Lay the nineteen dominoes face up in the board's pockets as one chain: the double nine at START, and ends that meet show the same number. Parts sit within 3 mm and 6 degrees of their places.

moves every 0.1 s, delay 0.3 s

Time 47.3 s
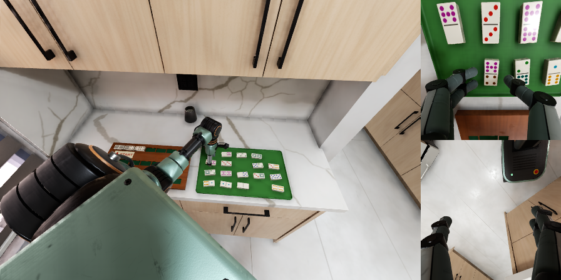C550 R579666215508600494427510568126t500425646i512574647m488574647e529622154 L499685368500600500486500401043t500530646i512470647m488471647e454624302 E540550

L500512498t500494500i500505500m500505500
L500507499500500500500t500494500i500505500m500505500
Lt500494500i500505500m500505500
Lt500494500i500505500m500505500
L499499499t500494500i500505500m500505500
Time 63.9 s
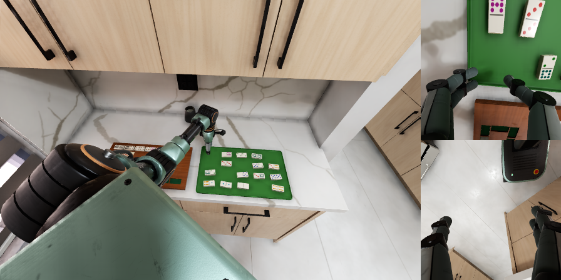C550 R579666215508599494427510568126t500425646i512574647m488574647e529622154 L499680382500600500499500400043t500530646i512471647m488470647e456618313 E540550

L527507497
L516506498
L507504499
L501501499500500500500
hold
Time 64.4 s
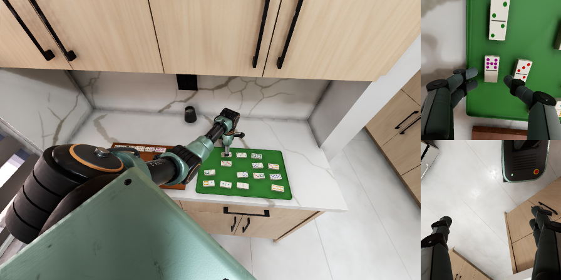C550 R579666214508600494427510568126t500425646i512574647m488574647e529622154 L520684381500600500500500400043t500530646i512471647m488470647e477613315 E540550

hold
hold
hold
L499499500
L498499500
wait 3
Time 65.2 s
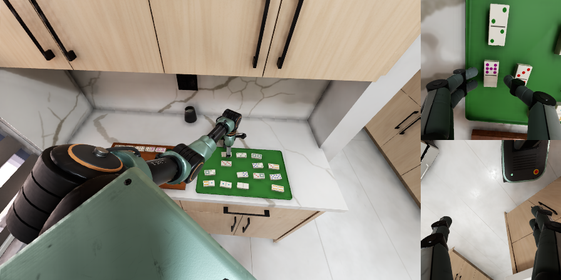C550 R579666215508600494427510568126t500425646i512574647m488574647e529622154 L521685381500600500500500400043t500530646i512471647m488470647e479612315 E540550

L499506498t500494500i500506500m500505500
L498512498
L499511498500501500500t500494500i500506500m500505500
L500507499t500494500i500506500m500505500
Lt500494500i500506500m500505500
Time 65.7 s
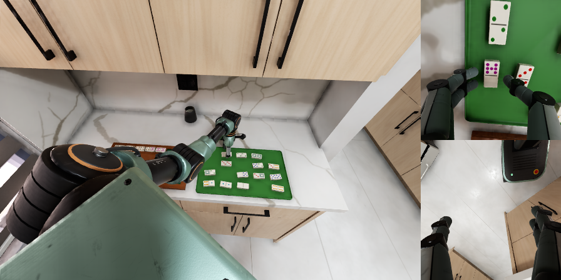C550 R579666215508600494427510568126t500425646i512574647m488574647e529622154 L521687381500600500500500400038t500528646i512473647m488472647e479612315 E540550

Lt500494500i500506500m500505500
L499499499t500499500i500502500m500505500
L499498499t500498499i500503499m500501500
L499491499t500494498i500505498m500503499
L499484499t500490496i500507497m500505498
L496481499500503500500i500507498
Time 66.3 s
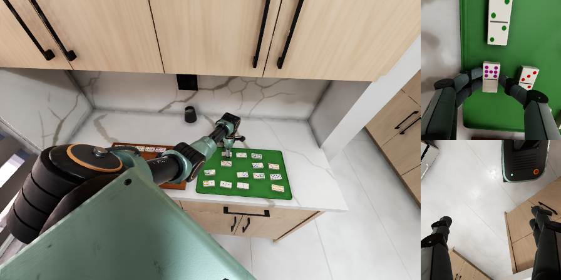C550 R579666214508600494427510568126t500425646i512574647m488574647e529622154 L521690381500600500499500400025t500521646i512479648m488479647e480611316 E540550

L493480499500507500500i500508498m500506498
L489484499500513500500
L485490500500519500500
L479495500500525500500
L474496501500530500500
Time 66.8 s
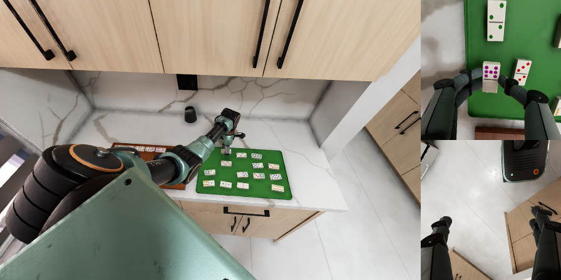C550 R579666214508600494427510568126t500425646i512574647m488574647e529622154 L519683381500600500494500400023t500519645i512480647m488479647e477614314 E540550

L471498500500534500500
L471499500500535500500
L469499501500536500500
L469499501500537500500
L470499500499536501500
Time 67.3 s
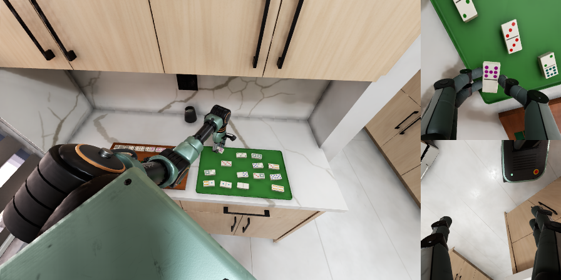C550 R579666214508600494427510568126t500425646i512574647m488574647e529622154 L508680381500600500447500415023t500519645i512480647m488479647e466617313 E540550

L471499500500536501500
L470499501500536500500
L470499501500535500500
L470498501500537500500
L470499500500537500500
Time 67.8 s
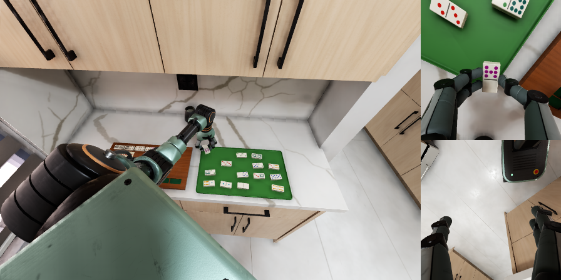C550 R579666215508600494427510568126t500425646i512574647m488574647e529622154 L491680382500600500405500469023t500519645i512480647m488479647e452618313 E540550

L471499500500536500500
L470499500500536500500
L471499500500536500500
L471499500500536500500
L471499501500536500500
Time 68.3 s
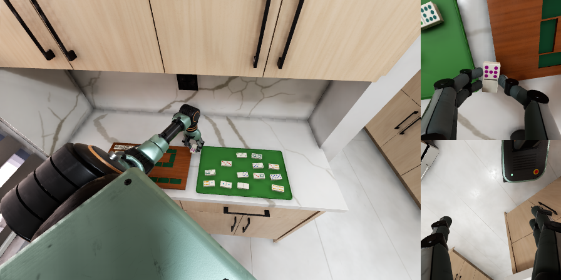C550 R579666215508600494427510568126t500425646i512574647m488574647e530622154 L475680383500600500407500536023t500519645i512480647m488479647e438615313 E540550

L470500500500536500500
L470502500500536500500
L471503500500536500500
L475502500501531500500
L478502500501527500500
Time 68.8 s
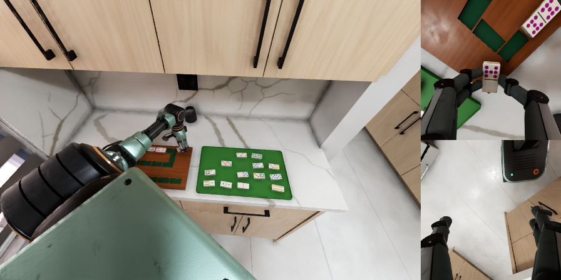C550 R579666215508600494427510568126t500425646i512574647m488574647e530623154 L459680384500600500451500587023t500519645i512480647m488479647e425610313 E540550

L485502499500519500500
L491502499500511500500
L496500499500505501500
L499499499500502501500
hold
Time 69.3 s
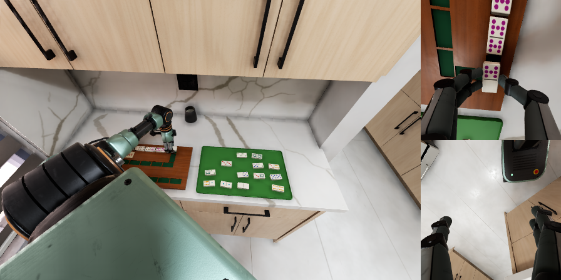C550 R579666215508599494427510568126t500425646i512574647m488574647e530623154 L446683385500600500503500600023t500519645i512480647m488479647e418606313 E540550

hold
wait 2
L501498498
hold
L501499498
hold
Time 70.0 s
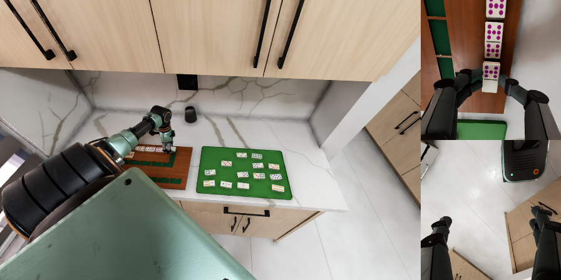C550 R579666215508599494427510568126t500425646i512574647m488574647e530623154 L445683385500600500508500600023t500519645i512480647m488479647e418605313 E540550

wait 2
L500502500500499500500
L500506501500498500500
L501507501
L501506500501499500500
L500504499
